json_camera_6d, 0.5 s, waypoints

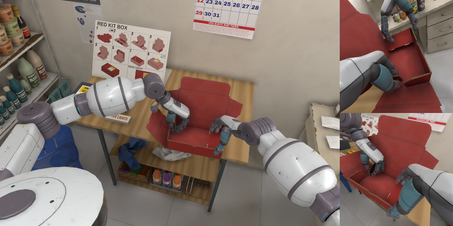R 188 109 1039, -37 63 68, 3 -72 69, 95, tips 21 0 153, 30 116 154, 6 116 155. L 30 73 1148, -9 74 67, -99 -2 -12, 0, tips 21 -45 153, 30 -61 153, 6 -64 152. Base. Camera 1720, 2 -69 -72
{"right": {"position": [0.188, 0.109, 1.039], "rotation": [-0.928, -0.279, -0.248, 0.034, -0.724, 0.689], "gripper": 0.095, "thumb": [0.021, 0.000, 0.153], "index": [0.030, 0.116, 0.154], "middle": [0.006, 0.116, 0.155]}, "left": {"position": [0.030, 0.073, 1.148], "rotation": [0.077, 0.672, -0.737, -0.992, -0.018, -0.121], "gripper": 0.000, "thumb": [0.021, -0.045, 0.153], "index": [0.030, -0.061, 0.153], "middle": [0.006, -0.064, 0.152]}, "base": [0.000, 0.000, 0.000]}

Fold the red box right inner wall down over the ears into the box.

{"right": {"position": [0.202, 0.107, 1.041], "rotation": [-0.936, -0.124, -0.328, -0.206, -0.564, 0.800], "gripper": 0.095, "thumb": [0.021, 0.000, 0.153], "index": [0.030, 0.115, 0.154], "middle": [0.004, 0.115, 0.154]}, "left": {"position": [0.028, 0.086, 1.165], "rotation": [0.080, 0.656, -0.751, -0.991, -0.032, -0.134], "gripper": 0.000, "thumb": [0.023, -0.060, 0.148], "index": [0.029, -0.054, 0.150], "middle": [0.006, -0.062, 0.152]}, "base": [0.000, 0.000, 0.000]}
